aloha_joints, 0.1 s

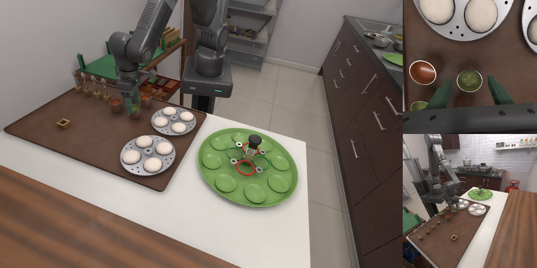R joints 30 43 95 0 42 62, 427 -289 67, 0 0 -100, 100 -3 0, 64. Torso joints 423. Base. Camera 1092 -43 552, -74 4 -67, -4 99 10
[0.526, 0.751, 1.658, -0.001, 0.727, 1.075, 0.58, 0.423, 0.000, 0.000, 0.000]

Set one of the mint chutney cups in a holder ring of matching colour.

[0.526, 0.777, 1.661, -0.001, 0.699, 1.075, 0.58, 0.424, 0.000, 0.000, 0.000]
